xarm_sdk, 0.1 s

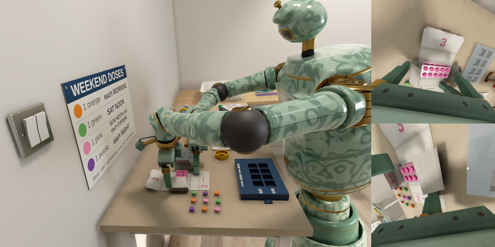R 503 69 816, 1 55 -83, 1 -83 -55, 0. L 585 141 862, 4 -26 -97, 0 -97 26, 110. Base. Camera 434 831 1283, 12 -93 -34, -99 -10 -8
right.set_servo_cartesian([503.4, 69.0, 815.7, -146.6, -0.6, 0.0])
right.set_gripper_position(0)
left.set_servo_cartesian([585.1, 141.0, 861.5, 164.9, -1.9, 0.7])
left.set_gripper_position(848)
base.move(0.0, 0.0, 0.0)

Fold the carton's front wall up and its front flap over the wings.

right.set_servo_cartesian([503.0, 68.0, 810.3, -147.0, -0.4, 0.0])
left.set_servo_cartesian([586.2, 118.1, 860.6, 165.3, -1.8, 0.6])
